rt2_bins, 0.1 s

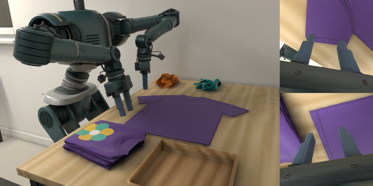R 332 -169 866, 26 0 -97, 0 100 0, 45. L 270 122 874, 0 0 -100, 47 -88 0, 43. Base. Camera 760 -880 1203, -44 84 -31, 89 45 -4

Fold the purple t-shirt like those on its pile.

0 126 129 123 128 124 128 166 122 128 121 128 128 132 167 128 128 128
